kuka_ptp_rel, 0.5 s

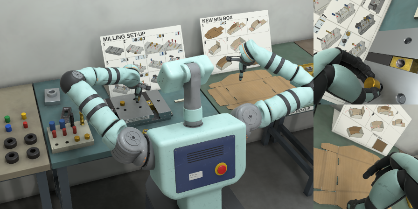R joints 149 119 -99 134 -140 123 -148, 420 -391 201, 1 0 -100, 81 -58 0, 29, tips 13 11 104, 13 68 105, 5 36 62. L joints 129 59 -102 112 91 -54 75, 562 46 78, 0 -1 -100, -87 50 0, 15, tips 13 -24 104, 20 -51 105, 5 -52 105. Torso joints 115. Base. Camera -820 530 1135, 74 -31 -60, -36 -93 4

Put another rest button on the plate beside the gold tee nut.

R: GRIP(29.1)
L: PTP_REL {A1 -1.40, A2 -0.51, A3 -0.28, A4 0.43, A5 -2.74, A6 0.55, A7 1.67}
L: GRIP(0.3)
